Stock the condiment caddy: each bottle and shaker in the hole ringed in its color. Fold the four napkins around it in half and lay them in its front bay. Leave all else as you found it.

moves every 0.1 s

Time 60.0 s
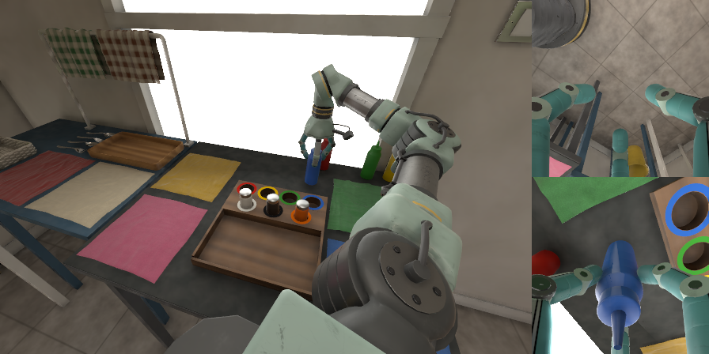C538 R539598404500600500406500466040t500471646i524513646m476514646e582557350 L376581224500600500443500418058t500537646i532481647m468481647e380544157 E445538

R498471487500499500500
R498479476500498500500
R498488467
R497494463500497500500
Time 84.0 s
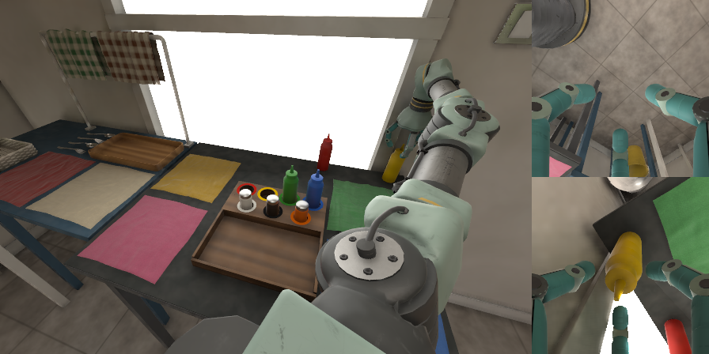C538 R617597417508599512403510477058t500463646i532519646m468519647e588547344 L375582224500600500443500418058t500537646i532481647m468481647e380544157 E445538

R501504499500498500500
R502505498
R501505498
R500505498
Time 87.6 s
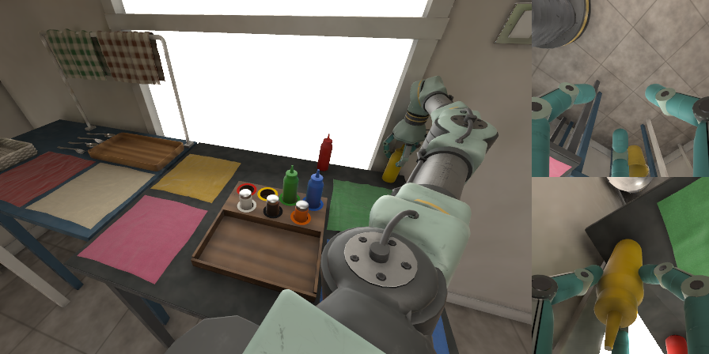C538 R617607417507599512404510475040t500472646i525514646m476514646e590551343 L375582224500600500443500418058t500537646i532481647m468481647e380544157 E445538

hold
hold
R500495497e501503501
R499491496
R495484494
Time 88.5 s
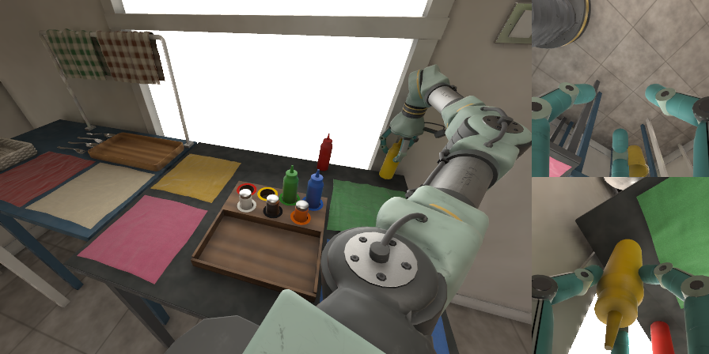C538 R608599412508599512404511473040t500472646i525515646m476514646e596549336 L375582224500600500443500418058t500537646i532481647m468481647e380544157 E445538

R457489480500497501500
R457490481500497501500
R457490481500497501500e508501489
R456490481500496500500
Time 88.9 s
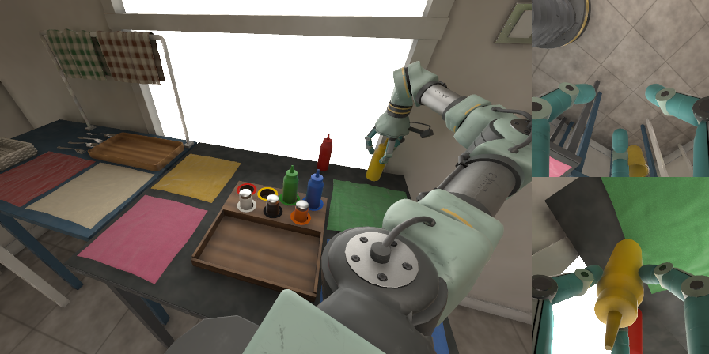C538 R592596405507599512405511470040t500472646i525515646m476514646e601547330 L375582224500600500443500418058t500537646i532481647m468481647e380544157 E445538

R456490481500496500500
R456490483500496501500
R456491485500496501500
R455493492500496501500
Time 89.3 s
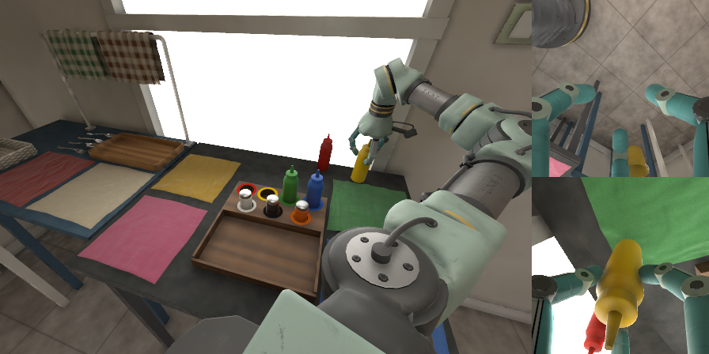C538 R577593400506599513407511465040t500472646i525515646m476514646e602547329 L375582224500600500443500418058t500537646i532481647m468481647e380544158 E445538

R454495499499495500500
R453497505499495500500e481504525
R453498507500494500500e480506525
R453498508500494501500e478507526
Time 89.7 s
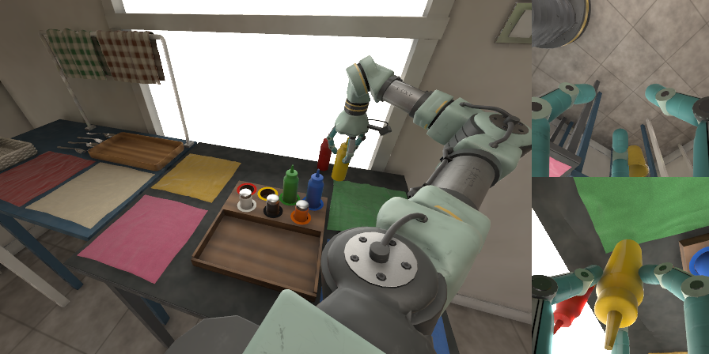C538 R560593402506599513410511459040t500472646i525515646m476514646e596548336 L376582224500600500443500418058t500537646i532481647m468481647e380544157 E445538

R454497507500494501500
R454497508500494501500
R454498507500494500500
R453498508501495500500t500511496i487492494m512492495
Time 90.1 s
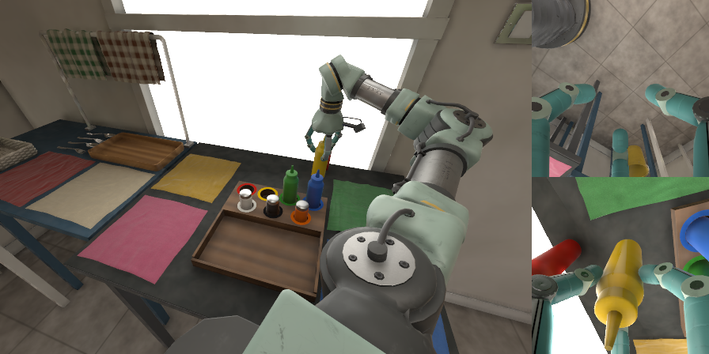C538 R543593405504599513413510452040t500472646i525515646m476514646e588550345 L376582224500600500443500418058t500537646i532481647m468481647e380544157 E445538

R453498507501495500500
R454498507501494500500
R454498507500494500500
R454498508500494500500
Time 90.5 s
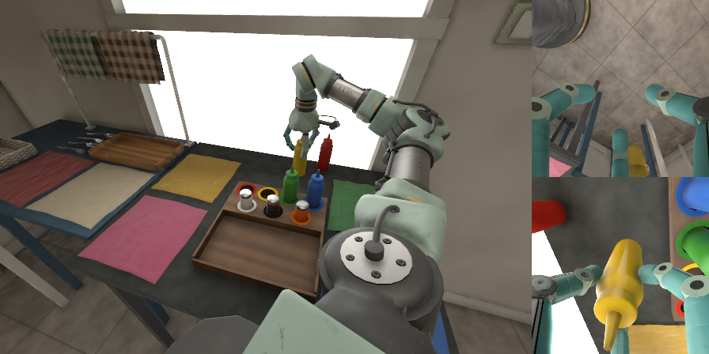C538 R526593408503599514416510446040t500472646i525514646m476513646e576553354 L376582224500600500443500418058t500537646i532481647m468481647e380544157 E445538

R454498506500495500500
R456498499500495500500
R459497488501496500500
R468497474501497501500
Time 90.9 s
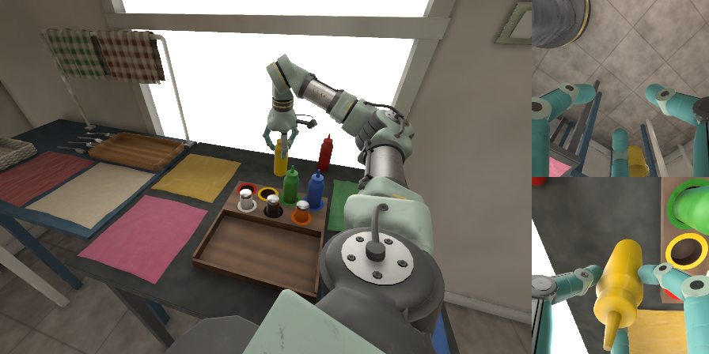C538 R510593407503599514420511441040t500472646i525514646m476513646e565556360 L376582224500600500443500418058t500537646i532481647m468481647e380544157 E445538

R476497463
R482498456
R484498455
R486501461
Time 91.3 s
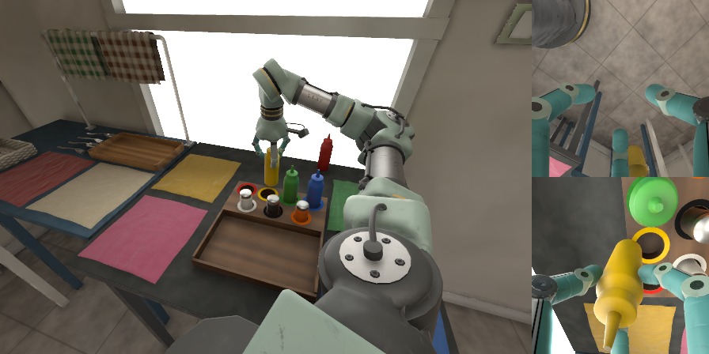C538 R503593392502599515420510441040t500472646i525514646m476513646e565556360 L376582224500600500443500418058t500537646i532481647m468481647e380544157 E445538

R489504469
R493507481
R498507491499500500500
hold
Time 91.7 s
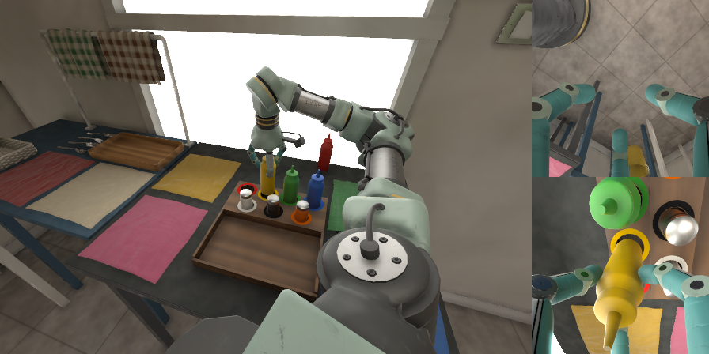C538 R501595386502599514420510441040t500472646i525514646m476513646e565557360 L376582224500600500443500418058t500537646i532481647m468481647e380544157 E445538

R501501499
hold
hold
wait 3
R501499498
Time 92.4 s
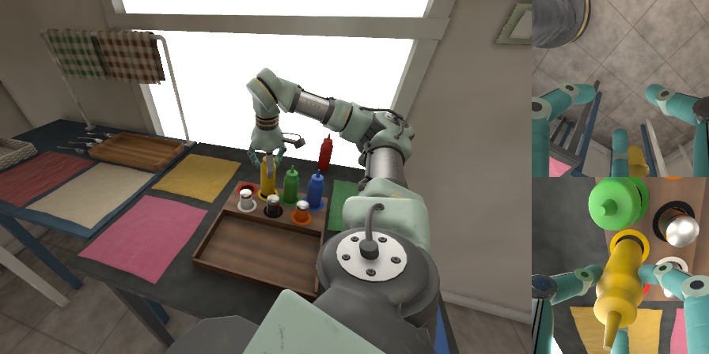C538 R501596386502599514420510441040t500472646i525514646m476513646e565557360 L376582224500600500443500418058t500537646i532481647m468481647e380544157 E445538

R500501498
R500503498
R500504498
R501504498
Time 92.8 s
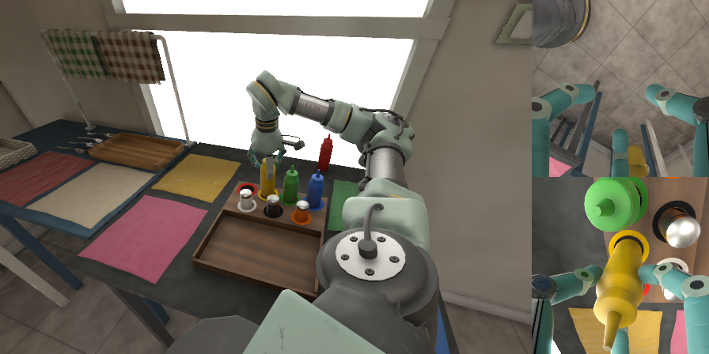C538 R501598386502599514420510441040t500472646i525514646m476513646e565557360 L376582224500600500443500418058t500537646i532481647m468481647e380544157 E445538

R501504498
R501504499
R500505499
R500505499
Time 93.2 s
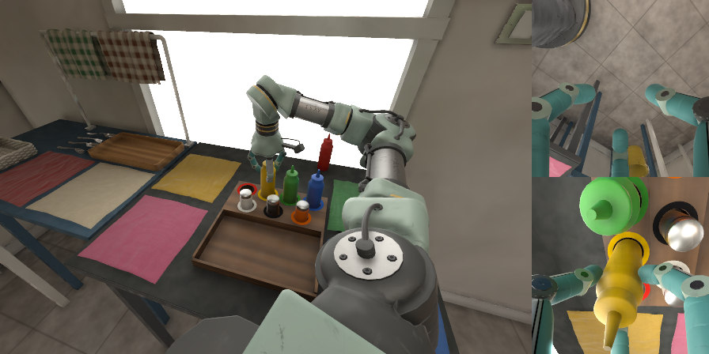C538 R501600386502599514420510441040t500472646i525514646m476513646e566558360 L376582224500600500443500418058t500537646i532481647m468481647e380544157 E445538

R500505498
R501504498
R501504498
R501505499
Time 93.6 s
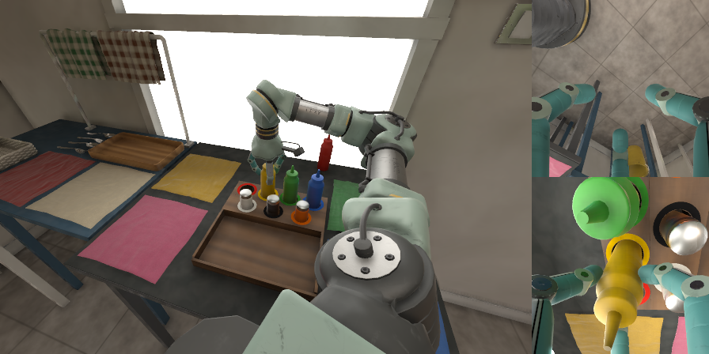C538 R501602386502599514420510441040t500472646i525514646m476513646e566558359 L376582224500600500443500418058t500537646i532481647m468481647e380544157 E445538

R500505499
R500505499
R500504499
R501504498
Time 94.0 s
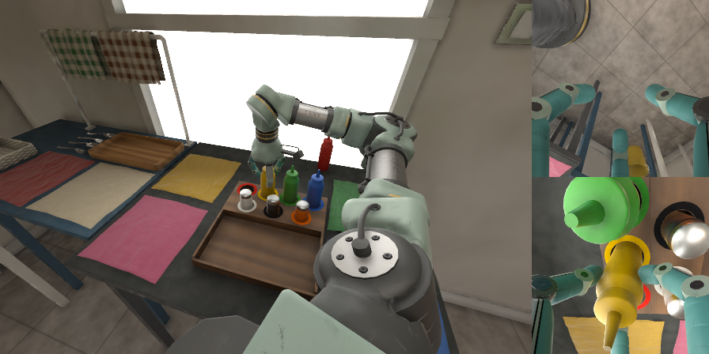C538 R501605386502599514420510441040t500472646i524514646m476513646e566558359 L376582224500600500443500418058t500537646i532481647m468481647e380544157 E445538

R501503499
R501498499i488492495m513494496
hold
R500498499
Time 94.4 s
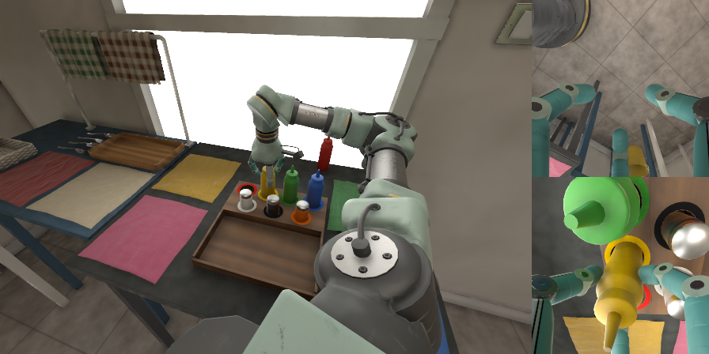C538 R501605386502599514420510441040t500472646i525515646m476514647e567558359 L376582224500600500443500418058t500537646i532481647m468481647e380544157 E445538

hold
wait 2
Ri488492495m512493495
R501499499t500505498i494496498m506497498
Rt500499500i500500501m500500501
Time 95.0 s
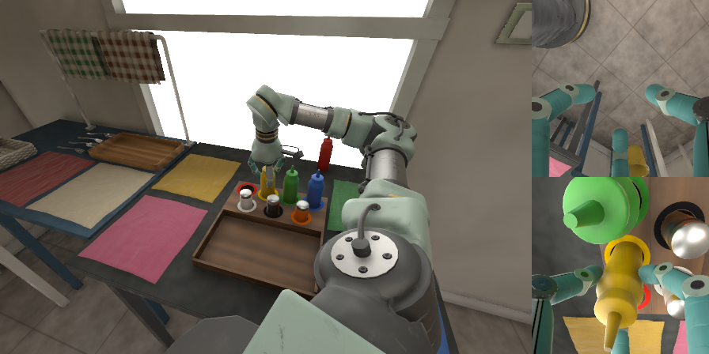C538 R501605386502599514420510441041t500472646i525515646m476514647e566558359 L376582224500600500443500418058t500537646i532481647m468481647e380544157 E445538

Rt500498500i501501500m499501500
Rt500498500i502501500m498502500
Rt500497500i503502500m497502500
Rt500492500i508505500m491505500
Ri507504500m492504499
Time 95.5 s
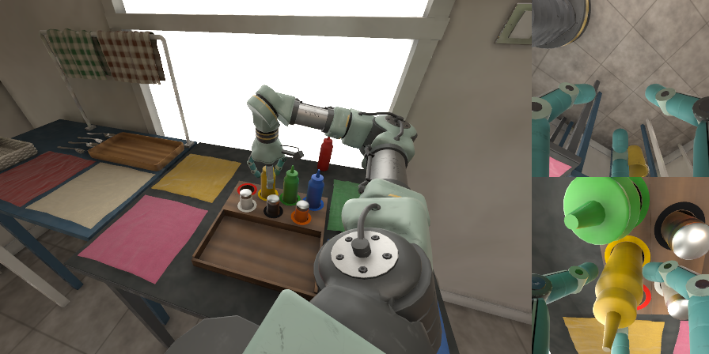C538 R501605386502599514420510441055t500464647i531518647m470518647e567558359 L376582224500600500443500418058t500537646i532481647m468481647e380544157 E445538

Ri504502500
Rt500498500
hold
hold
R500495499t500498500i502501500m499501500
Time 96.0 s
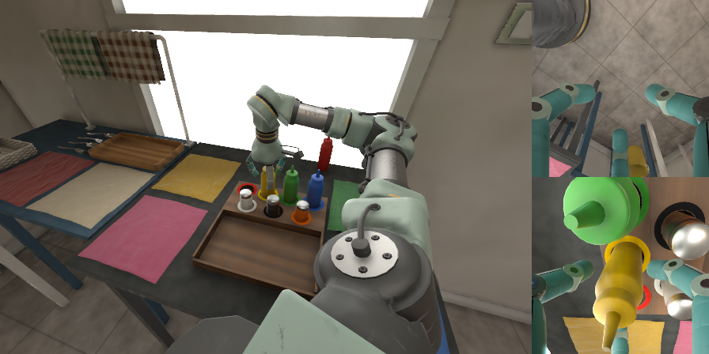C538 R501605386502599514420510441061t500461647i533519647m466519646e567558359 L376582224500600500443500418058t500537646i532481647m468481647e380544157 E445538

R500490498
R500481498t500498500
R501473499
R500462499
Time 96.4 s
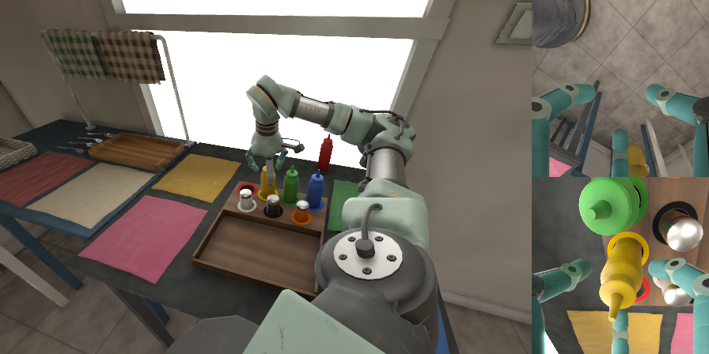C538 R501598386502599514420510441065t500459647i535520646m465520646e566558360 L376582224500600500443500418058t500537646i532481647m468481647e380544157 E445538

R502455500
R509457505500502500500
R518466512500505500500e502487499 Le500500501
R529480520500507500500
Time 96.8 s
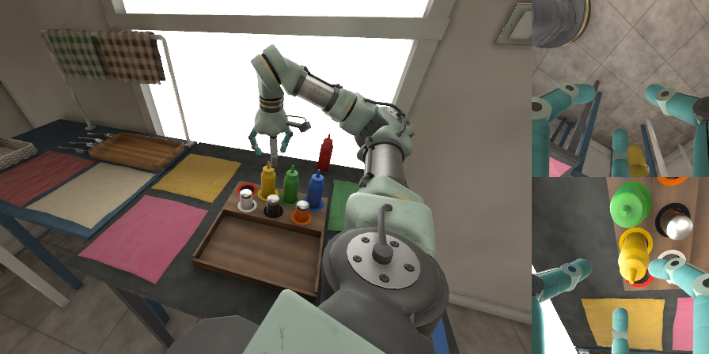C538 R505584389502599513418510444065t500459647i535520646m465520646e564555361 L376583224500600500443500418058t500537646i532481647m468481647e380544157 E445538

R537492526501509501500
R542499529501510501500
R543501530501511501500
R542501530501511501500
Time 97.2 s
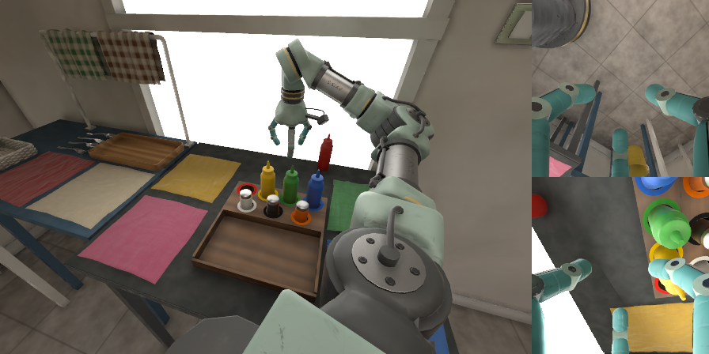C538 R519584400503599514411509454065t500459647i535520646m465520646e571553357 L376582224500600500443500418058t500537646i532481647m468481647e380544157 E445538

R542501530501510501500
R542501529501510501500
R541500529501510501500
R541500530501511501500
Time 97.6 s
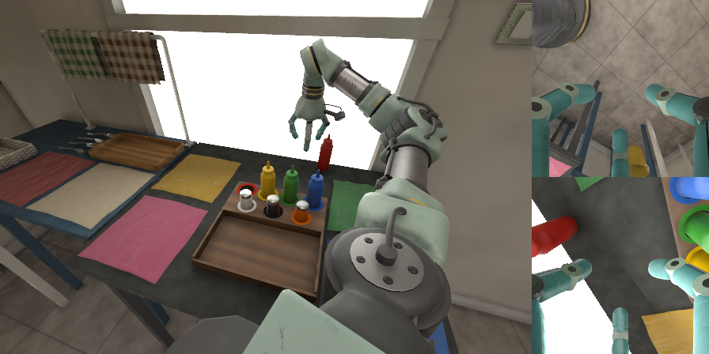C538 R534585411503599514406507466065t500459647i535520646m465520646e576552354 L376582224500600500443500418058t500537646i532481647m468481647e380544157 E445538

R541500530501510501500
R539502532501508501500
R537504534501506500500
R535506536501504500500
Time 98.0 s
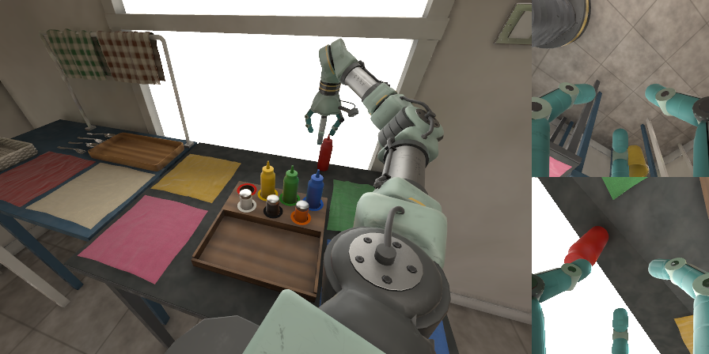C538 R548586424503599514403506475065t500459647i535520646m465520646e574553355 L376582224500600500443500418058t500537646i532481647m468481647e380544157 E445538

R533507535500503500500
R527509530500502500500
R521511523
R512510513500501500500
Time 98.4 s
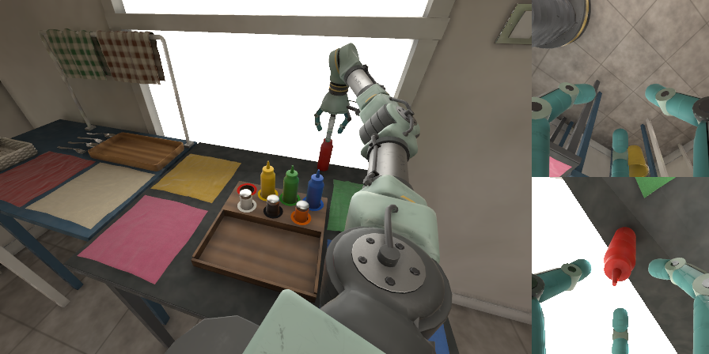C538 R557591434503599513403505478065t500459647i535520646m465520646e566553359 L376583224500600500443500418058t500537646i532481647m468481647e380544157 E445538

R506508505
R501504500
hold
R500499498500500500500
